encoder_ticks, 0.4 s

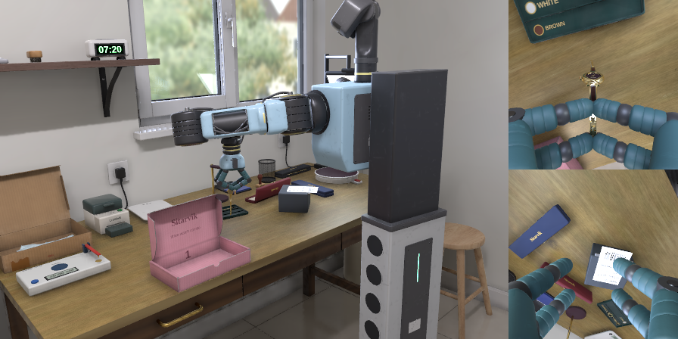R joints 70 60 -62 126 -97 92 91, 423 -181 241, 17 14 -97, -87 50 -8, 39, tips 19 -28 131, 19 27 131, -19 28 131, -19 -28 131. L joints 79 65 -91 118 -100 82 -50, 415 247 133, 0 0 -100, -23 -97 -1, 0, tips 19 6 108, 19 -7 108, -19 -7 109, -19 7 109. Torso joints 687. Base. Camera -914 927 584, 84 -48 -25, -51 -86 -3
2847,2736,1339,3479,944,3094,3087,39,19,-28,131,19,27,131,-19,28,131,-19,-28,131,2952,2783,1008,3387,915,2986,1481,0,19,6,108,19,-7,108,-19,-7,109,-19,7,109,687,0,0,2048

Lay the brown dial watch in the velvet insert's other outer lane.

2847,2735,1338,3478,944,3094,3087,40,19,-28,131,19,28,131,-19,28,131,-19,-28,131,2943,2774,1020,3342,940,2982,1584,0,19,3,106,19,-3,106,-19,-2,106,-19,2,106,687,0,0,2048
